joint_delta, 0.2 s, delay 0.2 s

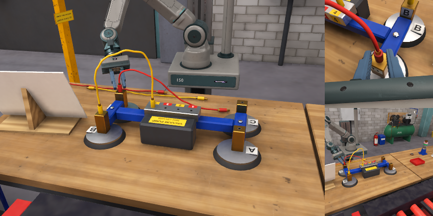R joints 93 46 62 115 28 22 -98, 530 -250 122, 71 35 -61, 44 -90 0, 25. Torso joints 509. Base. Camera 1528 135 606, -85 -19 -49, -19 98 -4

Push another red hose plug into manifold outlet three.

R506497503502500504500501 B500500500
